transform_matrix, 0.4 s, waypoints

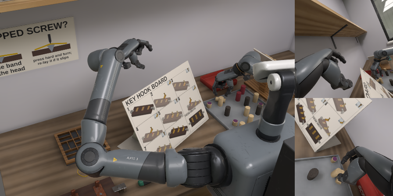R 600 -283 841, -1 0 -100, 70 72 -1, 18, tips 17 23 123, 26 71 125, 6 43 74, -13 40 66. L 598 132 1139, 13 -68 -72, -53 57 -64, 39, tips 17 -9 124, 27 -83 125, 6 -44 75, -13 -40 67. Base. Camera -441 627 1793, 72 -35 -60, -43 -90 1
right matrix: -0.717 0.697 -0.007 0.600 0.697 0.717 -0.002 -0.283 0.004 -0.006 -1.000 0.841; gripper: 0.018; thumb: 0.017 0.023 0.123; index: 0.026 0.071 0.125; middle: 0.006 0.043 0.074; ring: -0.013 0.040 0.066
left matrix: -0.841 -0.526 0.131 0.598 -0.460 0.565 -0.685 0.132 0.286 -0.636 -0.717 1.139; gripper: 0.039; thumb: 0.017 -0.009 0.124; index: 0.027 -0.083 0.125; middle: 0.006 -0.044 0.075; ring: -0.013 -0.040 0.067
base: 0.000 0.000 0.000

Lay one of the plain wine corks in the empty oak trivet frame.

right matrix: -0.716 0.698 -0.006 0.601 0.698 0.716 -0.002 -0.285 0.003 -0.006 -1.000 0.813; index: 0.025 0.071 0.125; middle: 0.006 0.044 0.074; ring: -0.013 0.040 0.067
left matrix: -0.840 -0.526 0.130 0.599 -0.460 0.566 -0.684 0.132 0.286 -0.635 -0.717 1.139; thumb: 0.016 -0.009 0.124; index: 0.027 -0.084 0.125; ring: -0.013 -0.041 0.067
